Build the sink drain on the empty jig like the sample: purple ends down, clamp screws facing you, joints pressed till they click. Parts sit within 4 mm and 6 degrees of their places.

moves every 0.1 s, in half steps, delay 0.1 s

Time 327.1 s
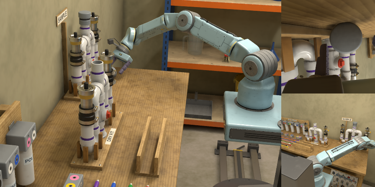C525 R467719782443563447573508432072e558655769

R489518484
R498510488
R501502494
hold
hold
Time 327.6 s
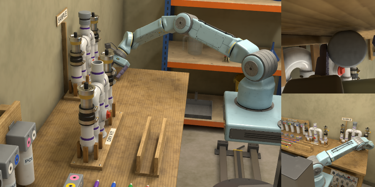C525 R465722779443563447573509432072e557656768

hold
R500500500500500500468
hold
hold
hold
hold
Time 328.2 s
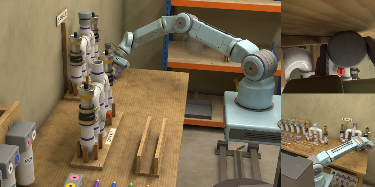C525 R465722779443563447573509432055e557656768

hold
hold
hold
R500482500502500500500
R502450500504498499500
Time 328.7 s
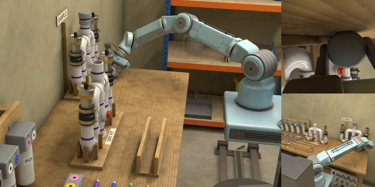C525 R465722779443563447573509432054e557654768

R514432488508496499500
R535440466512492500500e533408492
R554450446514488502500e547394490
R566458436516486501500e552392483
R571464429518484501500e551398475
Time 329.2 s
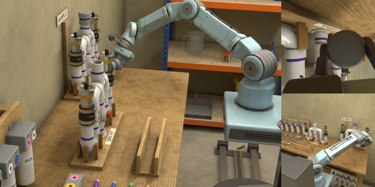C525 R474707771446568451577516438055e567630765

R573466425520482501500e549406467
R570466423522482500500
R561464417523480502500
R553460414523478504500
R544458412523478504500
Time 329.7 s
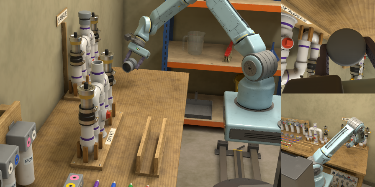C525 R492697750452577457585529457054e579606753

R535456407523478504500
R527456406523476506500
R523456405525474506500
R517456406525474506500
R513454407526474508500
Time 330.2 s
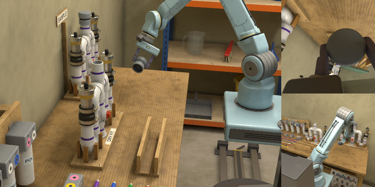C525 R500685724457583466590541485054e585590733

R511454407526474508500
R507456410526474508500
R502458415526474508500
R502456415526474508500
R500456413526476510500
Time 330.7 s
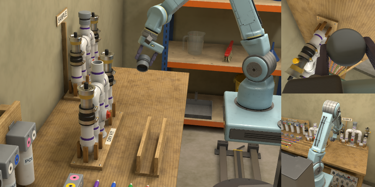C525 R502673700457587476586547518054e591582712

R496456414526476510500
R494456416528474510500
R492458418528476510500
R490458416526476510500
R488458417526476510500e498500466
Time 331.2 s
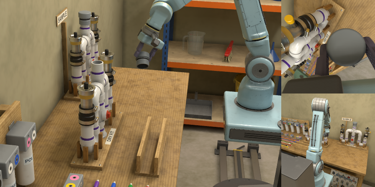C525 R501661676454588489574545550054e595580697

R484458417528478510500e492504467
R480458418530478509500
R474458419530478509500
R469456422528478512500
R461456421528480512500
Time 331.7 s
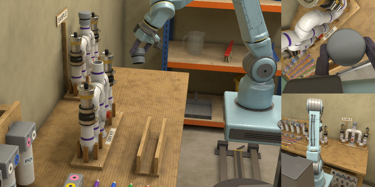C525 R495650654447585502557534575054e590582687

R453458423530480509500
R440460429532480509500
R428462433532482511500
R420464436530484511500
R419474442528486512500
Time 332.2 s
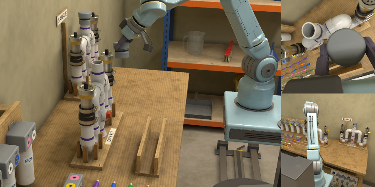C525 R479638634439577515539513591054e575593671

R425486452524488508500
R439502460517492505500
R459514474509496505500
R482518487
R493510497
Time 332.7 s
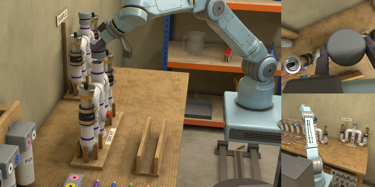C525 R463638623433571522532500595054e564608659

hold
hold
hold
R504504501501500504500
R506510501501500508500
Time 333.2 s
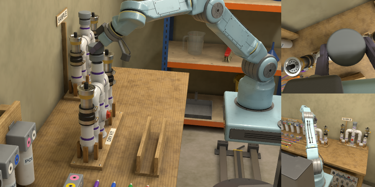C525 R463638623433570522532500595054e564607659

R506512501
R502512500
R500514500
R500516500
R500518500
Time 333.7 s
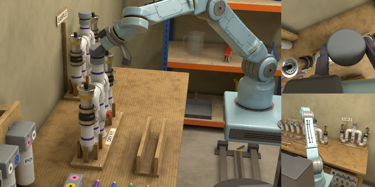C525 R464642623431568523532501595054e565606659

R500520500
R498528498
R496528499497500496500
R495536497495500495500
R491544497493502493500
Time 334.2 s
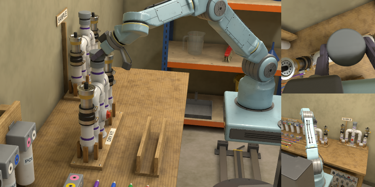C525 R464645623430568523532501595054e565606659

R493544495
R491548495493500493500
R491550495
hold
hold
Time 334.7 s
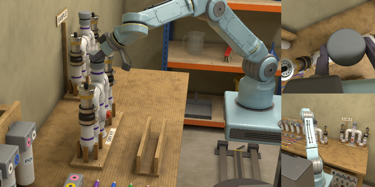C525 R464646623430568523532501595054e564607659

R495532497495500495500
R498516498497500496500
R500506500498500498500
R500500500500500498500
R500498500
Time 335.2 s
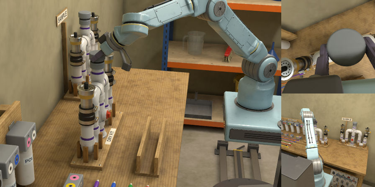C525 R464646623430568523532501595054e565606659

hold
hold
hold
R502498500500500500514
hold
hold
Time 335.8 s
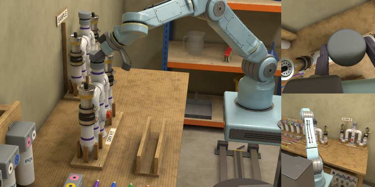C525 R464645623430568523532501595065e565606659

hold
hold
R500500498
R501498496
R511488492
R521474492
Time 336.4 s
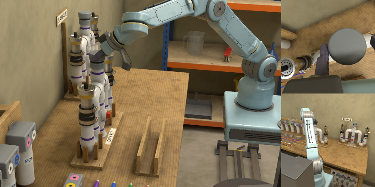C525 R465644622431568523532501595068e566606659

R535456488
R542444487
R542434487
R536436488e521482503
R525448492
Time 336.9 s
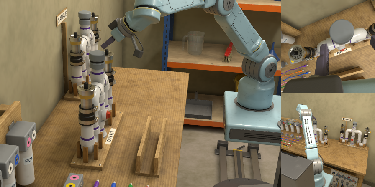C525 R475629619431568523531501595068e573600659

R515462495
R506480497
hold
hold
hold
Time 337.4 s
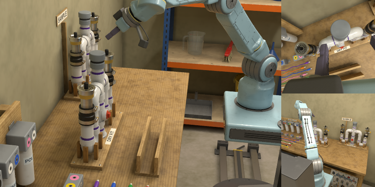C525 R477624618431568523532501595068e574599659

hold
R500500500
hold
hold
hold
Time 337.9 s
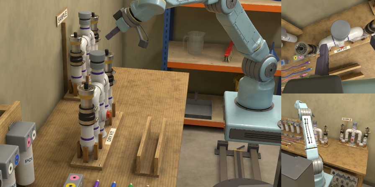C525 R477624618431568523532501595068e574599659

hold
hold
hold
hold
hold
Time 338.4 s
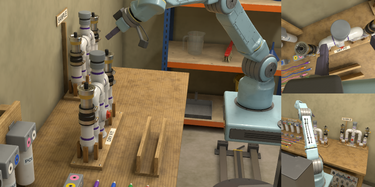C525 R477624618431568523532501595068e574599659

done
